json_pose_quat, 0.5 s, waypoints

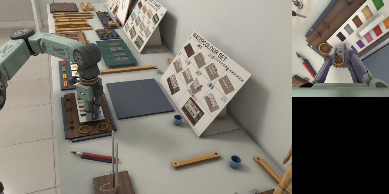R 541 53 53, 0 0 -100, 69 73 0, 23. Base. Camera 460 -692 667, 30 76 -58, 94 -32 7
{"arm": {"position": [0.541, 0.053, 0.053], "rotation": [0.001, 0.369, 0.930, -0.001], "gripper": 0.023}, "base": [0.000, 0.000, 0.000]}

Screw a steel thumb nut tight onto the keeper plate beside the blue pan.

{"arm": {"position": [0.541, 0.054, 0.053], "rotation": [0.001, 0.200, 0.980, -0.001], "gripper": 0.034}}
